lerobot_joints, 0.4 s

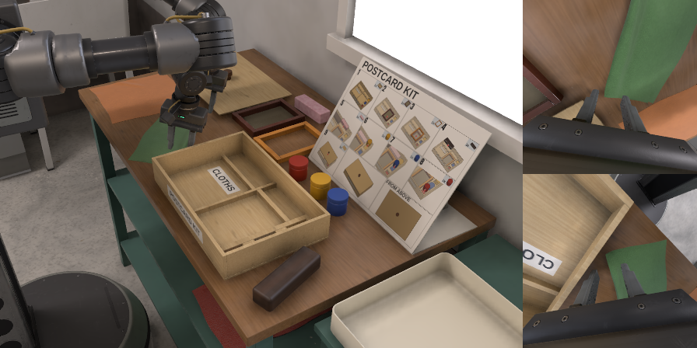R joints 93 16 -114 106 -61 5 125, 436 -91 52, -15 11 -98, -79 58 19, 40. L joints 95 -4 -126 63 -69 26 31, 565 85 52, -16 11 -98, -79 58 19, 40. Torso joints 735. Base. Camera 101 -1277 842, 35 73 -59, 90 -44 0
{"right_j1.pos": 93.0, "right_j2.pos": 15.7, "right_j3.pos": -114.0, "right_j4.pos": 106.1, "right_j5.pos": -60.6, "right_j6.pos": 5.3, "right_j7.pos": 125.2, "right_grip.pos": 37, "left_j1.pos": 94.5, "left_j2.pos": -4.3, "left_j3.pos": -126.0, "left_j4.pos": 62.6, "left_j5.pos": -68.7, "left_j6.pos": 26.1, "left_j7.pos": 31.0, "left_grip.pos": 36, "t1.pos": 734.8, "forward.pos": 0.0, "left.pos": 0.0, "turn_left.pos": 0.0}

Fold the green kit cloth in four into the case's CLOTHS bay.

{"right_j1.pos": 96.3, "right_j2.pos": 14.0, "right_j3.pos": -116.5, "right_j4.pos": 103.7, "right_j5.pos": -59.1, "right_j6.pos": 6.9, "right_j7.pos": 109.2, "right_grip.pos": 37, "left_j1.pos": 94.1, "left_j2.pos": 7.5, "left_j3.pos": -115.1, "left_j4.pos": 80.8, "left_j5.pos": -68.9, "left_j6.pos": 15.9, "left_j7.pos": 53.6, "left_grip.pos": 36, "t1.pos": 732.6, "forward.pos": -0.1, "left.pos": 0.0, "turn_left.pos": 0.0}
